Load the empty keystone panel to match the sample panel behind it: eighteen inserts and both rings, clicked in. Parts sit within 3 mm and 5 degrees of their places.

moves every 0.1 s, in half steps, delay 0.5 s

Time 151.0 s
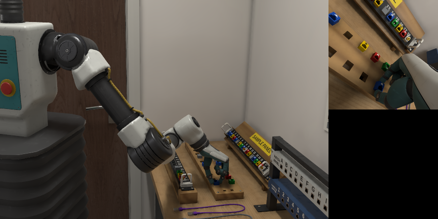C516 R548660568503598483599500515007t515530624i516560625m506544572r490540564l479539558e490603498

R488436505m500500497r500501497l500501498
R475438511
R451452523m500500497l500501498
R428468531r499501499
R413486537
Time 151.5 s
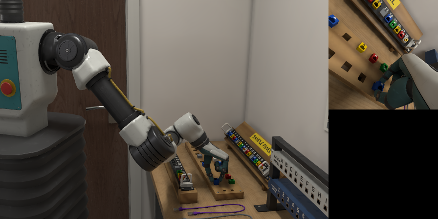C516 R548657568503598483599500515006t515530624i516560625m506544568r491540560l479539554e492601497

R410494539m500501499r499501499l500501499
R409498541
R414500539
R423506535r500502499
R436516529
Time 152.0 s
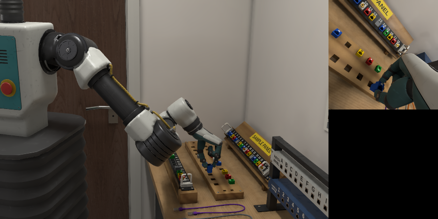C516 R540645571503598483599500515007t515530624i516559625m506544564r490541557l479541552e494599497

R459524516
R483526506
R497518501
hold
hold
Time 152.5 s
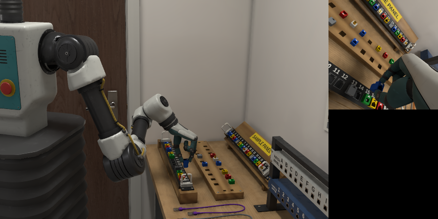C516 R519645580503598483599500515007t515530624i516559625m506545563r490542556l478541551e469618511

hold
hold
hold
R500500500501500503500
R503502499500500504500
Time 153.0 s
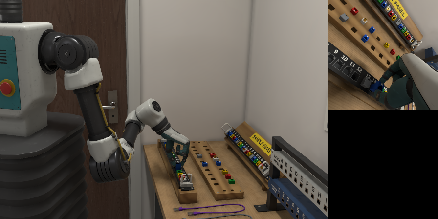C516 R515650582503598483599500515007t515530624i516559625m506545563r490543556l478542551e461621514

R503506499
R502510501
R499518502
R497524501
R497518501
hold
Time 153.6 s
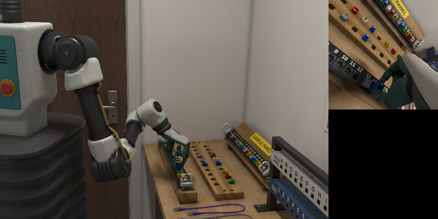C516 R515650582501599483599501515007t515530624i516559625m506545563r490543556l478542551e462621513

hold
hold
Rt500506499i501495499
Rt500501500i500499500
Rt500498500i500502500
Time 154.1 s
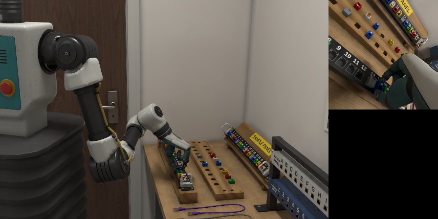C516 R515655582501598483599502515007t515530624i516559625m506545563r490543556l478542551e461621513

Rt500496500i499504500
Rt500494499i499508499m500500502r500499502l500499501
Rt500495500m500501504r500496504l501498505
Rt500499500i500504500m500500505r500499505l500499504
Rm500497506r500499503l501498504
R500490500504500500500m500497505r500501504l501499504
